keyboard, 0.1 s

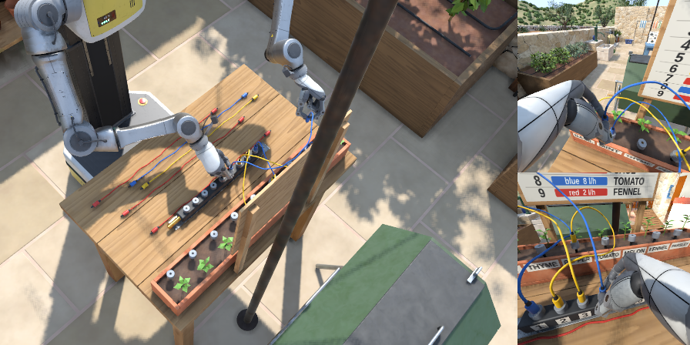R 87 1651 882, 56 82 16, 29 -1 -96, 0, tips 18 41 121, 19 64 123, 7 49 67, -11 47 60. L 331 1472 993, -8 82 -57, -99 0 15, 0, tips 18 -40 122, 19 -64 124, 7 -49 67, -11 -47 60. Base. Camera 1708, 10 88 47, 99 -11 0

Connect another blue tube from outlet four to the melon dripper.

L> x1 thumb 1 0 0
